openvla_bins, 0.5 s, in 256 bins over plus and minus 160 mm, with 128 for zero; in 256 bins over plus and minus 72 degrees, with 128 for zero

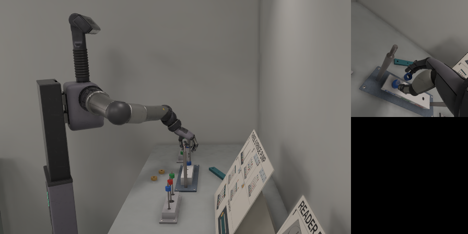R 56 143 1622, 4 90 43, 96 8 -27, 33, tips 12 17 105, 20 62 105, 5 62 105, -9 34 55. Base. Camera 604, -4 -98 -21

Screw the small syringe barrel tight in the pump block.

128 133 129 139 98 117 106 128 128 128 128 128 128 128 128 128 128 128 128 128 128 128
